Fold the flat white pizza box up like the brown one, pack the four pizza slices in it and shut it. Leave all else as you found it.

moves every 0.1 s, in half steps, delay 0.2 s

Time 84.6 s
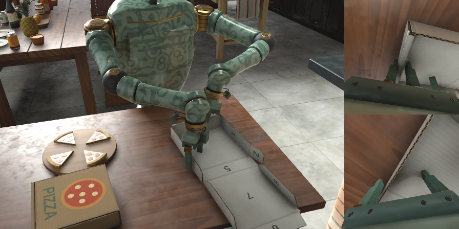C533 R514684457497600494543507590096e449621489 L523680504469594485535497406019e593617559

L498502510
L498500510
L498498510
L500496508
hold
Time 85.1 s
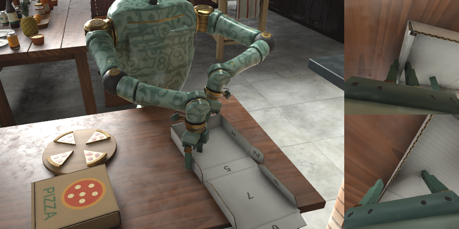C533 R514684457497600494543507590096e449621488 L523680504469594486535498406015e593616559

L500498504
L500498502504500500500
hold
hold
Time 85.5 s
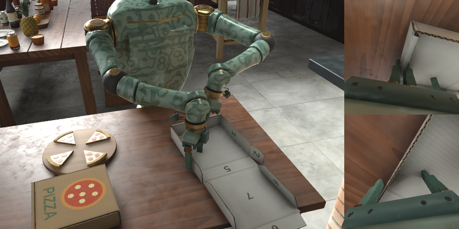C533 R514684457497600494543507590096e449621489 L523680505468594488535500406008e593616559

L500504502
L500512502
L500518502
L502526502
L502530502
L502534502
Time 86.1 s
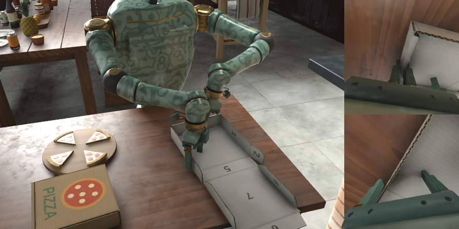C533 R514684457497600493543508590096e449621489 L523680505468594488535500406009e593616559

L502536502
L500534502
hold
L500528502
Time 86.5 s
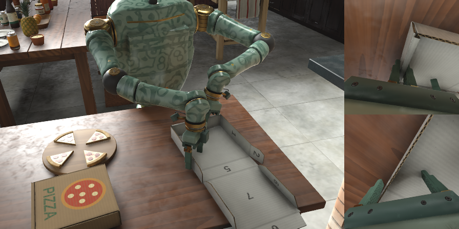C533 R514684457497600493544508590096e449621489 L523681505468594488535499406009e593617559

hold
hold
R492488492492500506492
R492454492492502506500
R498424496496502504492
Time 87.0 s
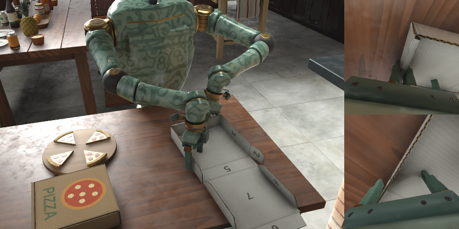C533 R514684457497600493544508590095e448621488 L523682505468594487535499406009e593618559

R498418498498500502492 L500522502
R496442498498494502492 L500514502
R494470498498488500492 L500506504
R490488496496478498492 L495502516500498498500
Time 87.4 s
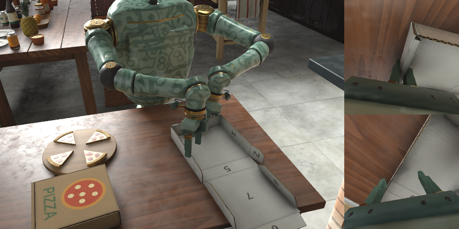C533 R512668457495599490543512590075e446612486 L523682505468594488535500406009e593618559

R484496495494470498492 L487500530500496498500
R480500499494468498492 L478500545
R480502497494466496492 L474500555502498500500
R482504497496466496492 L472500559502496500500
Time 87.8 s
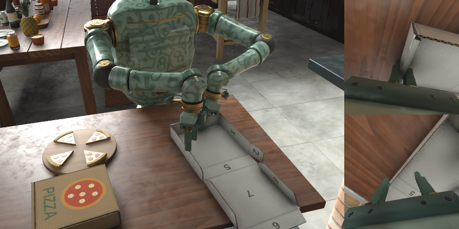C533 R510666456498599486527514595059e440613484 L521682509469594487537499407009e594617560

R482502499496466498492 L472500559500496500500
R482502497494466498492 L474500555500498500500
R482502497494466496492 L478498547502498500500
R480502497494466496492 L487498528
